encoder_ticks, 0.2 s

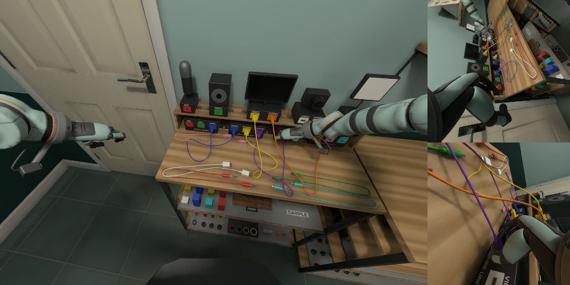R joints 101 60 -136 77 23 29 23, 600 -296 857, 44 -6 -90, 16 99 1, 5, tips 15 27 91, 15 52 91, 6 38 52. L joints 66 106 -61 131 106 -39 -21, 437 292 1027, 40 16 -90, -37 93 0, 15, tips 14 -20 90, 14 -59 92, 5 -37 62. Torso joints 242. Base. Head 0 41. Camera 143 1 1364, 66 0 -75, 0 -100 0
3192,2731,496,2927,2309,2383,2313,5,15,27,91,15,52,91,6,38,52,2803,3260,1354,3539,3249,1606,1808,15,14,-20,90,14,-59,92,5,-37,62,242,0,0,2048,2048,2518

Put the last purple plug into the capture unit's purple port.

3190,2724,495,2912,2306,2393,2318,0,16,34,88,16,46,89,6,38,53,2803,3260,1355,3539,3249,1606,1808,15,14,-20,90,14,-59,92,5,-37,62,242,0,0,2048,2048,2518
